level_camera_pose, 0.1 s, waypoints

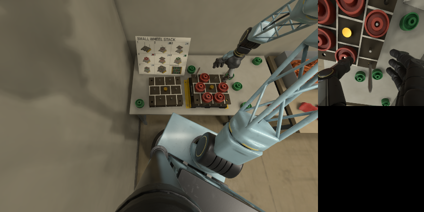R 467 684 504, -1 100 1, -17 -1 99, 102, tips 0 -62 176, 30 60 178, 0 63 178, -30 60 178. Base. Camera 867, 0 94 33, 100 0 0
R617671376499600501483499599102t500500500i500500500m500500500r500500500 B500500500

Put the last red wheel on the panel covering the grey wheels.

R630673377500600503483497598100t500498500m500499500
